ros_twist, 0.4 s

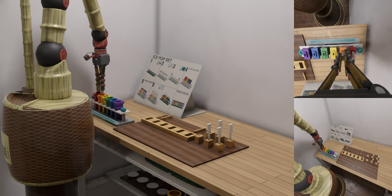R 360 310 154, 1 0 -100, -21 98 0, 7. Base. Camera -406 -1923 767, 40 87 -28, 91 -42 0

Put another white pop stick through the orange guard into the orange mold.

twist: {linear: {x: -0.002, y: 0.001, z: -0.009}, angular: {x: -0.01, y: 0.01, z: 0.00}}
gripper: {position: 0.000}
cmd_vel: {linear: {x: 0.000, y: 0.000}, angular: {z: 0.000}}
